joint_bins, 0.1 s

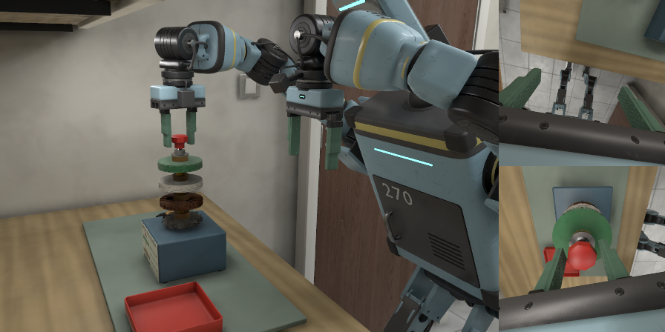R joints 156 24 -125 63 -51 94 107, 590 -239 314, 1 0 -100, -98 -21 -1, 47. L joints 145 19 -84 92 119 -103 78, 432 49 325, 0 0 -100, 0 -100 0, 110. Torso joints 416. Base. Camera 876 700 507, -43 -87 -25, -90 44 1

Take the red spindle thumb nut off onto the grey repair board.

130 126 123 127 133 126 168 110 128 128 128 128 128 128 128 255 128 128 128 128
